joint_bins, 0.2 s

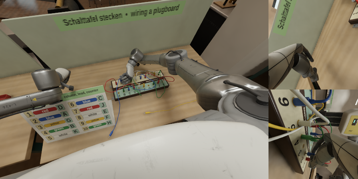R joints 59 28 -90 40 -30 90 -15, 581 -48 866, -2 82 -57, -100 1 5, 1, tips 17 37 122, 20 60 123, 7 49 68, -12 47 60. L joints 50 67 -77 129 17 -78 60, 581 287 983, 14 42 -90, -95 32 0, 12, tips 16 -30 122, 18 -71 124, 7 -47 80, -11 -43 71. Torso joints 817. Base. Head -17 59. Camera 121 -18 1500, 49 -15 -86, -28 -96 0

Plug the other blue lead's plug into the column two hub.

128 128 128 127 128 128 128 0 128 134 125 129 122 124 128 128 128 128 128 128 128 128 128 128 128 128 128 30 128 128 128 128 128 128 128 128 128 128 128 128 128 128 128 128 128 128
